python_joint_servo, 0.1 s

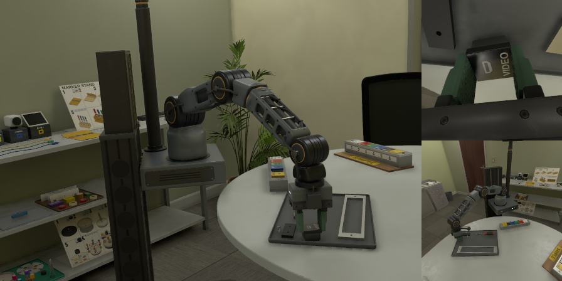R joints 63 66 55 0 59 31, 331 -545 42, 0 -1 -100, 100 -7 0, 42. Torso joints 463. Base. Camera 11 -1572 483, 8 98 -20, 99 -10 -7
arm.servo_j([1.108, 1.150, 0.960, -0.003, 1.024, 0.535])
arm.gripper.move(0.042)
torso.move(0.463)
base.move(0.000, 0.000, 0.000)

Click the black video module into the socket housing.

arm.servo_j([1.105, 1.094, 0.992, -0.003, 1.049, 0.534])
arm.gripper.move(0.033)
